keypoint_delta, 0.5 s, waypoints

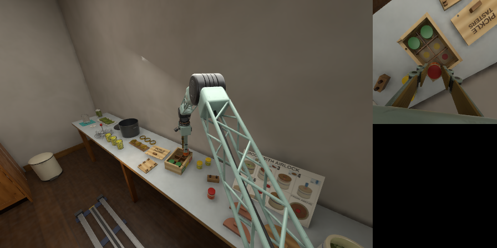R -16 687 892, 0 100 0, -27 0 96, 48. Base. Head 0 27. Camera 830, 0 45 89, 100 0 0

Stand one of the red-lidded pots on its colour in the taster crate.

R500554500498500509503499493
